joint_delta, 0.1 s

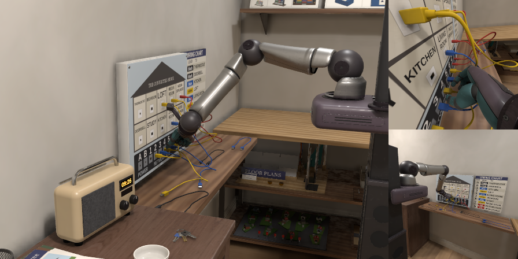R joints 12 85 40 72 60 -75 8, 714 -35 132, 66 -12 -74, -13 -99 5, 13, tips 15 27 124, 15 67 125, 6 43 74, -10 40 66, -21 39 59. Torso joints 865. Base. Camera 57 1600 624, 31 -92 -24, -95 -32 1

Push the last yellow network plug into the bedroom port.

R515446511610484494537499t500500500i500500500m500500500r500500500l500500500 B500500500
